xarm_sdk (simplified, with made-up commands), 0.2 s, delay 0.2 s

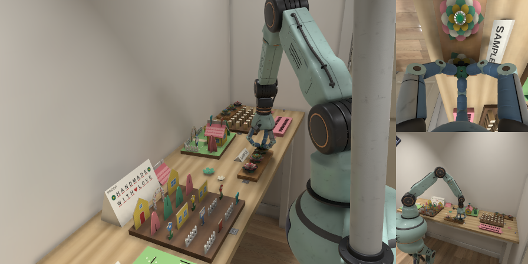R 270 -408 48, 1 -1 -100, 85 -52 1, 20, tips 0 -19 132, 15 8 132, -15 9 132. Base. Camera -25 724 616, 43 -81 -39, -89 -45 -5
arm.set_servo_cartesian([270.3, -407.7, 47.5, 179.5, 0.1, 58.7])
arm.set_gripper_position(117)
arm.move_thumb(0.0, -18.5, 131.9)
arm.move_index(15.3, 8.3, 132.1)
arm.move_middle(-15.0, 8.7, 131.6)
base.move(0.0, 0.0, 0.0)

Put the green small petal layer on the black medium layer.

arm.set_servo_cartesian([270.2, -407.7, 41.5, 179.6, 0.0, 58.7])
arm.set_gripper_position(123)
arm.move_thumb(0.0, -19.5, 131.9)
arm.move_index(16.3, 9.3, 132.1)
arm.move_middle(-16.0, 9.8, 131.7)
base.move(0.0, -0.2, 0.0)
